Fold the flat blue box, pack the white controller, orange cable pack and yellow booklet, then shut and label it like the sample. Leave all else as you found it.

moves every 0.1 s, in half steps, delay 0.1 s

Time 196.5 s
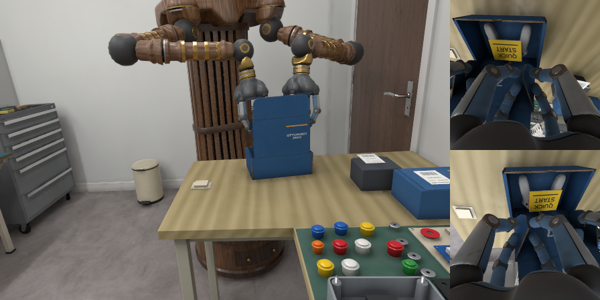C518 R526561513513597480573477436033t500474678i527500679m500526679r470497680e413483521 L563561516490597477562524575032t500525678i527500679m500473679r470503680e644503605

R473498495496478505500r504504498 L528498501498522496500r504496499
R469498496498478506500 L530498502498524496500
R470498498498476506500r503503499 L533498499497524495500r503497499
R471498496496476505500r502503499 L533498499497522495500e515482510
R471496496496478505500 L531498501497522495500
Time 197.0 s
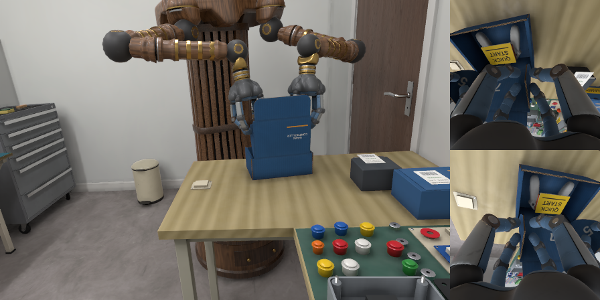C518 R519561511513597479585478453033t500474679i527500679m500526679r474500678e407479524 L570561515490597477577522560033t500526679i527500679m500473679r474499679e647500608

R470492498498478506500r501501500 L530492502497522495500
R476468500498478506500r499499501e482462505 L523468504497522495500r499502500
R483442504496478505500r499498501e489448504 L516442506497522495500
R489434506497480503500e492448503 L512434508498520496500
R492444506499484504500r499499500 L510442506500516497500
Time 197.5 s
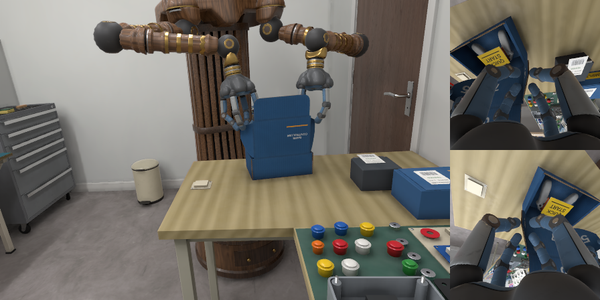C518 R513554510514597479594481473033t500473679i527500679m500526679r474501679e400469526 L577554515490597477589519542033t500526679i527500679m500473679r474499678e652493611

R496466505 L506466505500508497500r499500500
hold
R502500501500500500500
R502500501
L500498503
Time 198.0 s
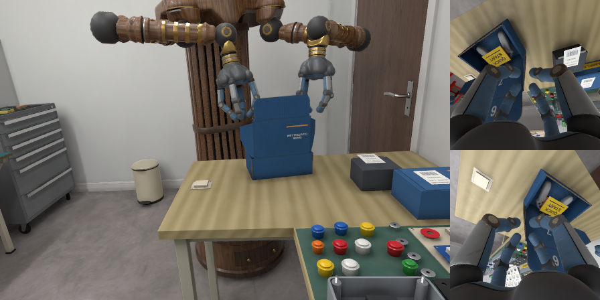C518 R512546511514597479596482480033t500473679i527500679m500526679r473500679e399463527 L578546516490597477592518535033t500526679i527500679m500473679r473500679e653488611

hold
hold
R499496504 L499496504
hold
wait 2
R495498493507504495500t500494500i506500500m500506500r494500500 L506478502t500504500i503500500m500497500r497500500
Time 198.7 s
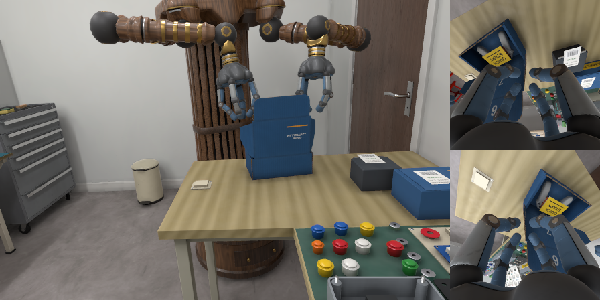C518 R511546511514597479596482480033t500473679i527500679m500526679r473500679e399463527 L578546516490597477592518535033t500526679i527500679m500473679r473500679e653488611

R492496482512510489500t500489500i511500500m500511500r489500500 L511454502e506474500
R487492475517514486500t500485500i516500500m500516500r484500500 L514436502500500503500e509466502
R482490469523518483500t500485500i516500500m500516500r484500500 L514430502502498504500e506468500
R482490466526520480500 L507446495505494510500e498482493
R483492464526520480500m500506500 L498466490508488515500
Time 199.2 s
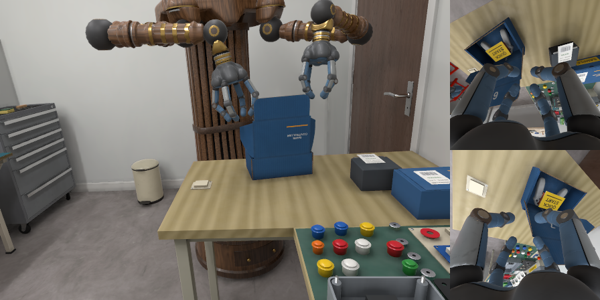C518 R509545505523597493590476465069t500455679i544500679m500544679r456500679e391468531 L581532516488597478591520537040t500530679i529500679m500470679r470500679e655482611

R483492464524520481500m500504500 L492480485510482522500
R483492464524522481500 L492482482510480525500
R485492466524522481500 L492482482510480525500
R484494467524520481500m500500501 L490482484512480526500
R482492469526520480500m500499500 L488484484512480526500
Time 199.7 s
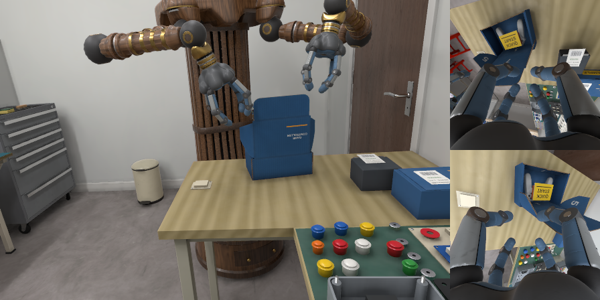C518 R505543495541591510576472442076t500453679i547500679m500549679r453500679e384479538 L578526511471594484577533554040t500530679i529500679m500470679r470500679e653484609

R482492469524520481500e495536512 L488482484510480525500
R485494474519516485500 L481482486510480525500
R492494482513512488500 L472486486510482522500e483512483
R498496493 L447490488505488515500e477508475
R500498500501502498500 L426492491502494507500e469504465
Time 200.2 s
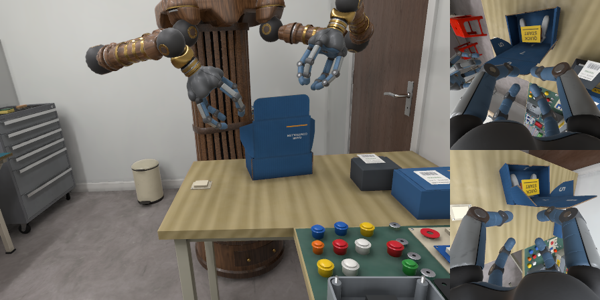C518 R501541487556581519562475426076t500453679i547500679m500548679r453500679e382489542 L571522506453587486557542570040t500530679i529500679m500470679r470500679e650489606

L429496496500496503500e471502467
L446498498e476500473
L472498502499500502500
hold
hold
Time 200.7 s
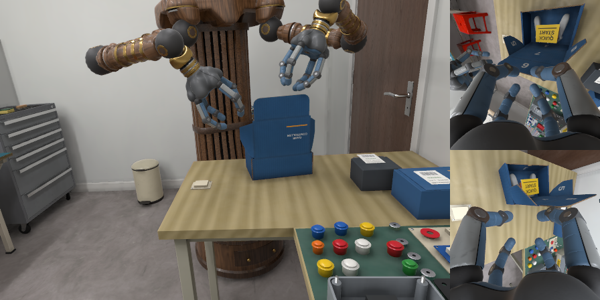C518 R501541487556581519562474426076t500453679i547500679m500548679r453500679e382489542 L556522504452586486555543572040t500530679i529500679m500470679r470500679e644489600

L503498503
hold
hold
L494514500503500500500
R500498503 L489530498504500501500
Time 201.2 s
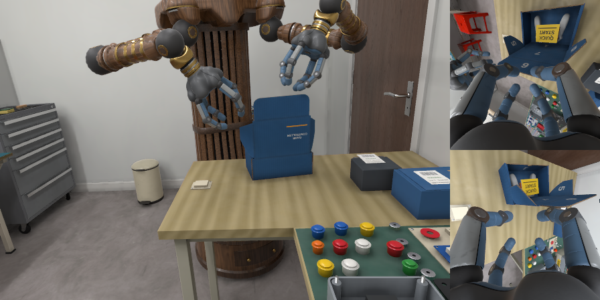C518 R501541487556581519562474426076t500453679i547500679m500548679r453500679e382489542 L556522504451586486555543572040t500530679i529500679m500470679r470500679e644489600

L484540497
L480542499
L480538501
L485532502e490512494
L492518503
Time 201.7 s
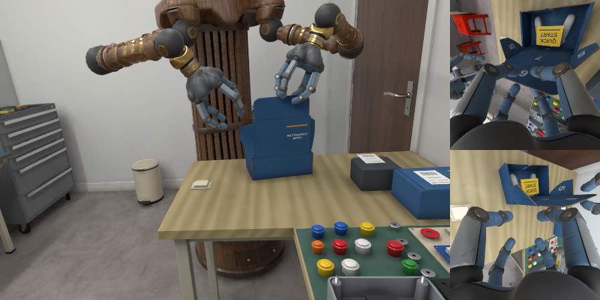C518 R501541487556581519562475426076t500453679i547500679m500548679r453500679e382489542 L551533503451586488555542573040t500530679i529500679m500470679r470500679e640495598

hold
L502498501500500500500
hold
hold
L502498504t500498500i498500500m500503500r502500500
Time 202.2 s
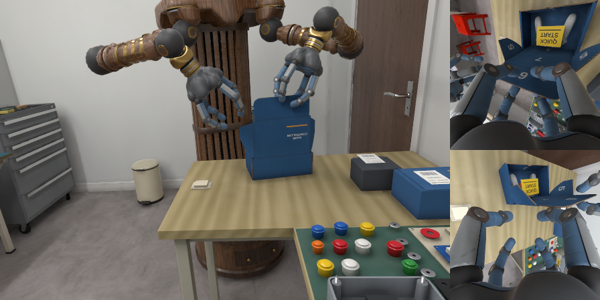C518 R501541487556581519562474426076t500453679i547500679m500548679r453500679e382489542 L550535503451586488555542573040t500530679i529500679m500470679r470500679e640496598

Lt500495500i495500500m500505500r504500500
Lm500505500r504500500
Lt500495500i495500500m500505500r505500500
Lt500495500i495500500m500505500r505500500
Lt500495500i495500500m500506500r505500500
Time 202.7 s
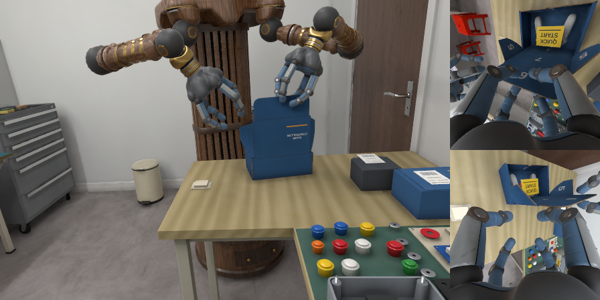C518 R501541487556581519562474426076t500453679i547500679m500548679r453500679e382489542 L550535503451586488555542573028t500524679i524500679m500476679r475500679e640496598

Lt500495500i495500500m500506500r505500500
Lt500495500i495500500m500506499r505500500
Lt500495500i495500500m500507499r505500500
Lt500495500i494500500m500506500r505500500
Lt500495500i494500500m500505500r505500500
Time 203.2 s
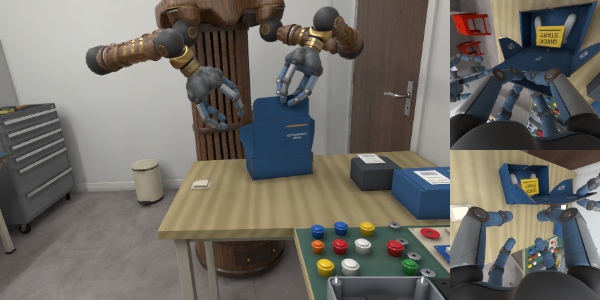C518 R501541487556581519562474426076t500453679i547500679m500548679r453500679e382489542 L550535503451586488555542573012t500516679i517500679m500484679r483500679e640496598

Lt500500499i494500500m500500499r506500500
Lt500501500i494500500r506500500
Lt500496498i496500497m501506497r504500497
Lt500491496i489500492m501513494r510501493
Lt500487494i483499488m501519490r516501489
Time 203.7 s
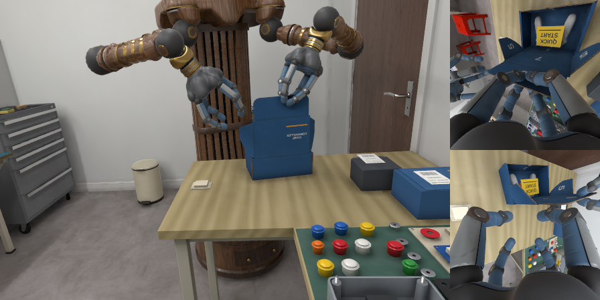C518 R501541487556581519562474426076t500453679i547500679m500548679r453500679e382489542 L550535503451586488555542573008t500514679i512501680m499486679r487499679e640496598

L500498503t500488493i482499489m501519489r518501489
hold
L502500504497500500500
L502502510490500499500r517500490
L501502517481500497500
L500504524471500496500i484500490m502519489r516501490
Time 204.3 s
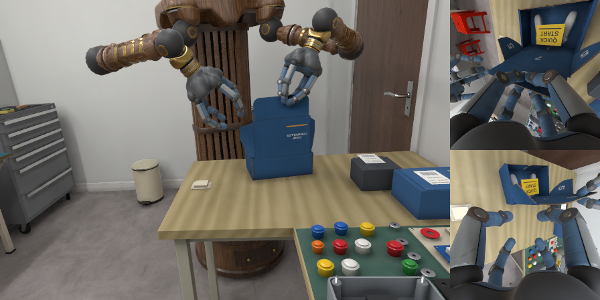C518 R501541487556581519562474426076t500453679i547500679m500548679r453500679e382489542 L550535503451586483555545571004t500512678i511500678m499488678r488499678e641497599

L500506527464500498500
L500508527463500497500
L499510526463500497500e524544558
L499514526463502497500e521548561
L499516526463502497500i485501491m504520488r516501491e513558564
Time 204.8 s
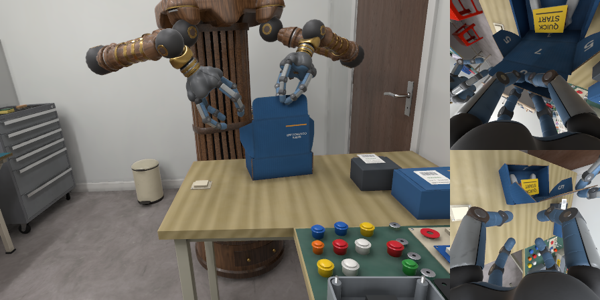C518 R501541487556581519562474426076t500453679i547500679m500548679r453500679e382489542 L550536509454577456557563553004t500511677i510499678m497487679r488499678e649506614

L499520526463500497500e506568569
L500524524463500497500e501572572
L500530524463500497500t500491495i486503492m505522487e491578577
L500536521463500497500e483584583
L500540521463500497500
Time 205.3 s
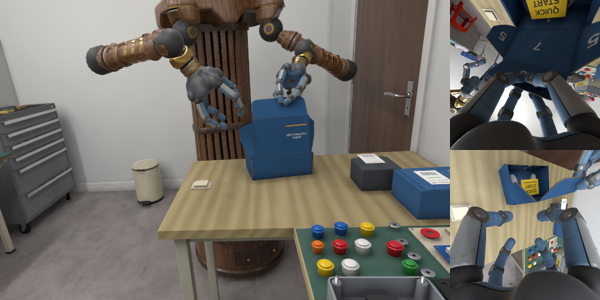C518 R501541487556581519562474426076t500453679i547500679m500548679r453500679e382489542 L549539514456558432559576527004t500510677i510499678m497487679r488498679e650524633

L500542518463500497500
L500540516463500497500
L501540514463500497500t500490494i486500492r515502491
L501542508463500497500
L500544503463498497500r515503491
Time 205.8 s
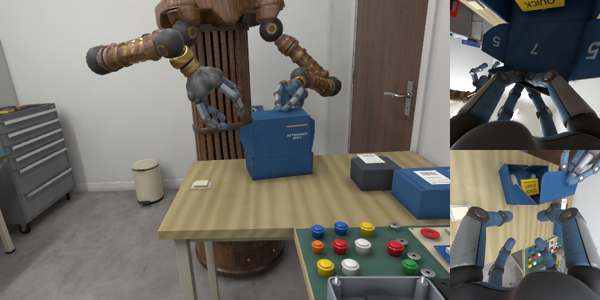C518 R501541487556581519562474426076t500453679i547500679m500548679r453500679e382489542 L549548518457532415561579499003t500511678i511501679m499488679r488497678e641545658

L501544498466498497500i485499491r515505491
L501542496466500497500
L501538493473500498500i484498490m500518489r516506490
L501530496481500497500i484497490r517507490
L501520498491500498500i484496490r517509490
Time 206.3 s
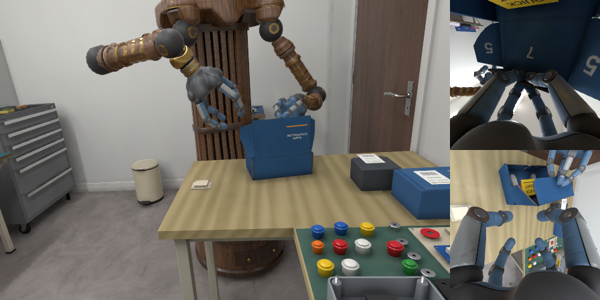C518 R501541487556581519562474426076t500453679i547500679m500548679r453500679e382489541 L549556516459504409564573474004t500512678i512502679m499488679r487495679e625559673

Li484495490
Lr517510490
Li484494490r517511490
hold
Li482498488r518505489
L500508500r518504489
L500502500511500499500t500500497i495498493m501506494r506504494
L502496501516500500500t500517501i519498500m501482500r483504500
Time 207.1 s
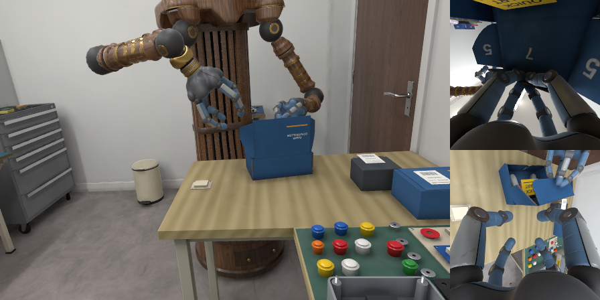C518 R501541487556581519562474426076t500453679i547500679m500548679r453500679e382489541 L549557516459502409564572472004t500512678i512503679m499488679r486495678e623561675

L502492501518500500500t500531501i537497502m501468500r470504501
L502488501518500500500t500530502i532498502r469504502
L502484504517500502500t500519500i520499500m500478501r472505500
L500484506517500502500t500508500r481505499
L500484503516500500500i503500500m500493501r492503500
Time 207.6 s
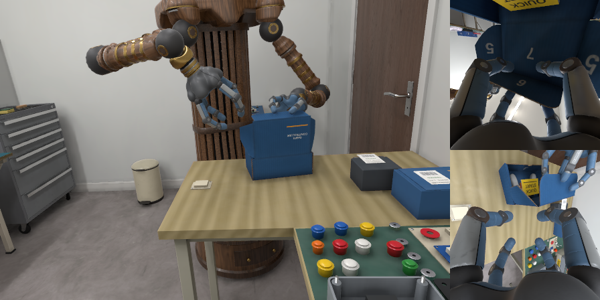C518 R501541487556581519562475426076t500453679i547500679m500548679r453500679e382489542 L549554516459515410563576484072t500546679i546500679m500455679r450499678e630556670

L500484503516500500500r503500501
L500482503514500502500m501498500r507499501
L500484503514500502500
L500484503514502502500m501501500
L502482504514500502500m500502500
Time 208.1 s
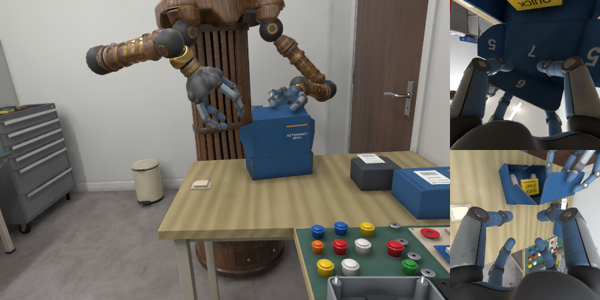C518 R501541487556581519562474426076t500453679i547500679m500548679r453500679e382489542 L549550516458528414562578495079t500548679i548500679m500450679r451500679e636550663

L502484504516500500500
L500484503516500500500m500502500
L502482501514500502500
L500482503514500502500
L502482504516500500500
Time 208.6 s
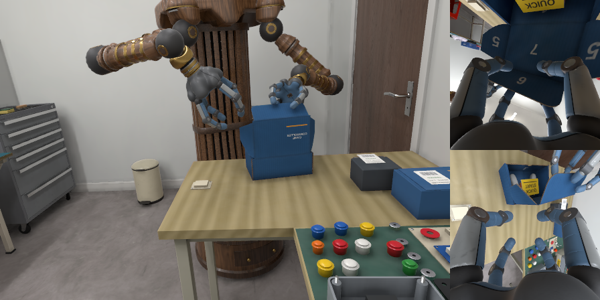C518 R501541487556581519562474426076t500453679i547500679m500548679r453500679e382489542 L549547516458540419561579507076t500548679i548500679m500452679r452500679e642543654

L505480510516500500500
L516470524513500501500
L527462542511500502500
L530462548511502502500
L527468542510502501500
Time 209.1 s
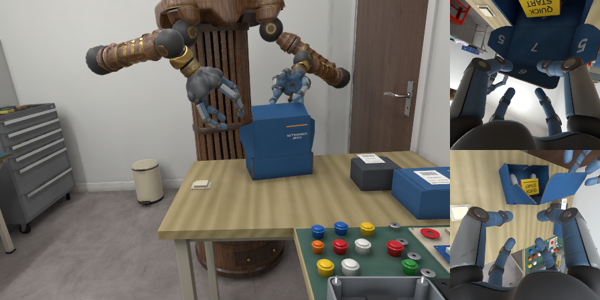C518 R501541487556581519562474426076t500453679i547500679m500548679r453500679e382489542 L553539523457550425560578518076t500548679i548500679m500452679r452500679e649534651

L517480523
hold
hold
hold
hold
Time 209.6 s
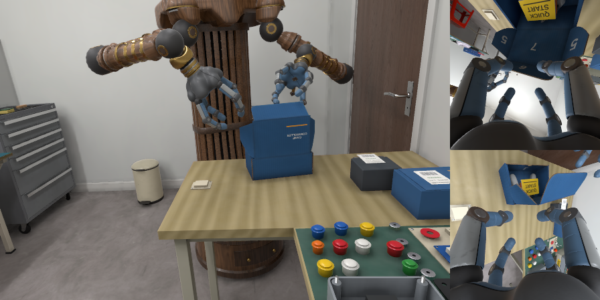C518 R501541487556581519562475426076t500453679i547500679m500548679r453500679e382489542 L556536527457552427560578520076t500548679i548500679m500452679r452500679e653529653

hold
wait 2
R516508506 L526494501503500500500
R530518508 L552486498507500501500
R538520512 L578480496511500502500
R533518511 L593478494517500502500
